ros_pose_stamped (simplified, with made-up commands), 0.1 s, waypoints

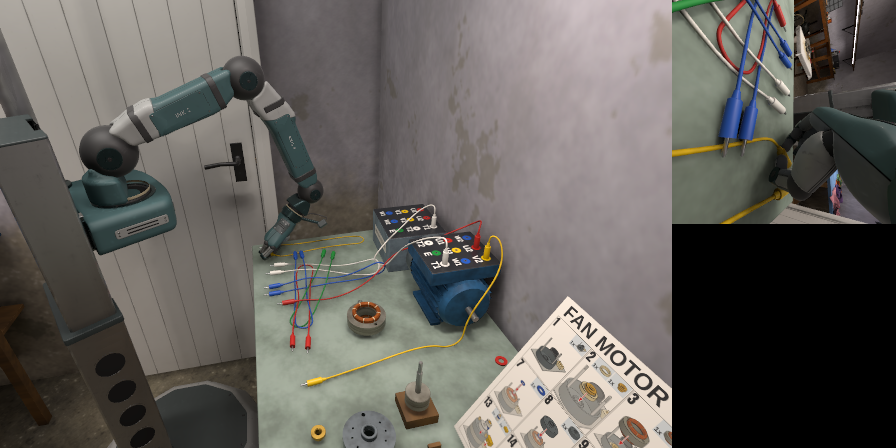R 375 -71 -1, -16 47 -87, -95 -32 0, 2, tips 18 34 105, 19 57 107, 6 44 70. Base. Camera -112 -967 657, 56 67 -49, 75 -66 -3
pose: {position: {x: 0.3755, y: -0.0708, z: -0.0005}, orientation: {x: -0.785, y: 0.563, z: 0.211, w: 0.150}}
gripper: {position: 0.0017}
thumb: {thumb_x: 0.0177, thumb_y: 0.0336, thumb_z: 0.1055}
index: {index_x: 0.0185, index_y: 0.0570, index_z: 0.1074}
middle: {middle_x: 0.0064, middle_y: 0.0435, middle_z: 0.0704}
base: {forward: 0.0000, left: 0.0000, turn_left: 0.000}

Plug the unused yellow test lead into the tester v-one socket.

pose: {position: {x: 0.3757, y: -0.0713, z: -0.0015}, orientation: {x: -0.786, y: 0.561, z: 0.209, w: 0.154}}
gripper: {position: 0.0000}
thumb: {thumb_x: 0.0187, thumb_y: 0.0457, thumb_z: 0.0996}
index: {index_x: 0.0205, index_y: 0.0450, index_z: 0.1004}
middle: {middle_x: 0.0065, middle_y: 0.0436, middle_z: 0.0644}
base: {forward: 0.0001, left: 0.0000, turn_left: 0.001}
